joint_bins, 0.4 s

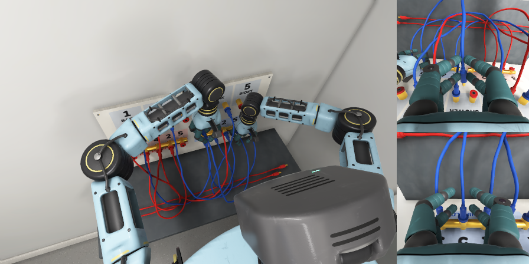R joints 87 42 -101 89 87 -76 -44, 520 -202 150, 2 0 -100, -2 100 0, 24, tips 19 -21 131, 19 19 131, -19 20 131, -19 -19 131. L joints 97 12 -81 84 96 -100 -14, 462 -12 337, 0 -1 -100, -6 100 -1, 2, tips 19 9 131, 19 -10 132, -19 -10 130, -19 13 130. Torso joints 833. Base. Camera 53 144 970, 55 -17 -82, -29 -96 1

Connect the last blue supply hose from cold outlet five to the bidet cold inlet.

140 169 131 207 127 112 170 65 128 130 128 128 125 127 128 127 127 128 130 127 128 128 128 128 128 128 127 0 128 128 128 128 128 128 128 128 128 128 128 128 128 128 128 128
